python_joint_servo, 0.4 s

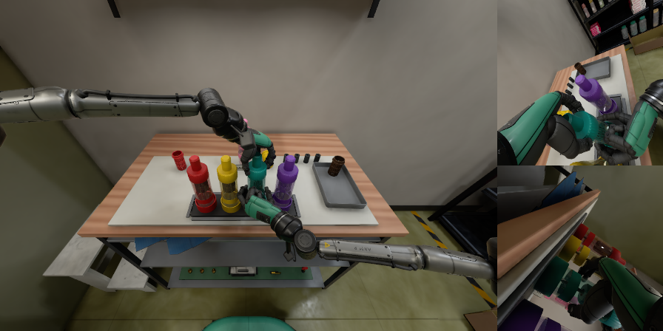R joints 53 51 -94 121 -52 -40 22, 469 -24 98, 99 0 -11, 0 100 0, 49, tips 15 14 124, 24 78 126, 7 78 125, -10 41 58, -21 41 52. L joints 110 34 -107 105 93 -44 14, 471 -26 196, 0 0 -100, -53 85 0, 50, tips 15 -14 124, 24 -78 125, 7 -80 125, -10 -43 56, -22 -42 51. Torso joints 298. Base. Head 0 38. Camera 117 0 521, 75 0 -67, 0 -100 0
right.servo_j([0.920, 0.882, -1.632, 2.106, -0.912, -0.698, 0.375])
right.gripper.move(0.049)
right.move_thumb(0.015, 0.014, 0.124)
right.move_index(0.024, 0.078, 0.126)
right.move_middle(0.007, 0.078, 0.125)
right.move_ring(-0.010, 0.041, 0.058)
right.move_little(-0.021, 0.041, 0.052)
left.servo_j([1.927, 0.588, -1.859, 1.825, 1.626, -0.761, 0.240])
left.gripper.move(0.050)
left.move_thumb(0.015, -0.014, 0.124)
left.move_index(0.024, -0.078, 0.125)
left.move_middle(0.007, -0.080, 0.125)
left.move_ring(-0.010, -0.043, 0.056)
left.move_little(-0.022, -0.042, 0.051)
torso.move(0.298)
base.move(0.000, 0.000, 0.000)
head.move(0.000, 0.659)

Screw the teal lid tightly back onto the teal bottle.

right.servo_j([0.915, 0.885, -1.634, 2.106, -0.922, -0.696, 0.384])
right.gripper.move(0.034)
right.move_thumb(0.019, 0.056, 0.110)
right.move_index(0.021, 0.052, 0.119)
right.move_middle(0.006, 0.053, 0.117)
right.move_ring(-0.010, 0.043, 0.056)
right.move_little(-0.021, 0.042, 0.051)
left.servo_j([1.613, 0.473, -1.504, 1.453, 2.029, -1.201, -0.907])
left.gripper.move(0.052)
left.move_thumb(0.015, -0.013, 0.124)
left.move_index(0.024, -0.080, 0.125)
left.move_middle(0.007, -0.082, 0.126)
torso.move(0.299)
